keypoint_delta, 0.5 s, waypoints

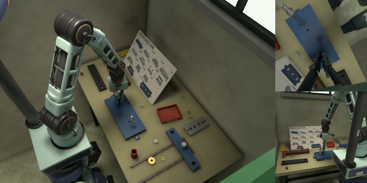R -89 1002 690, 0 100 0, -97 0 -23, 7. Base. Camera 1099, 1 80 60, 100 -2 0

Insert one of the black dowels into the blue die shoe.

R499515500494499498507499502 B500500500
